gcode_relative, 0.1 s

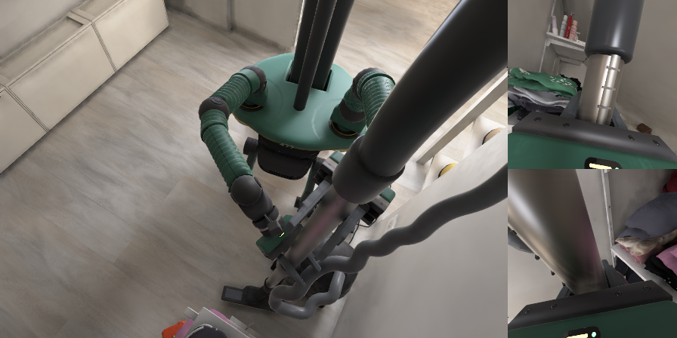R 702 151 735, 43 77 -47, 86 -51 -4, 44. L 734 84 1116, 89 -42 20, -42 -91 0, 43. Base. Camera 865 30 1514, -45 -11 -88, -30 95 4

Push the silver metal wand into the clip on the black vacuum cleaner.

T1 G91 G1 X0.0 Y-0.1 Z2.1 A0.0 B0.0 C0.0 S33.4
T2 G91 G1 X0.0 Y0.0 Z2.3 A0.0 B0.0 C0.0 S33.0
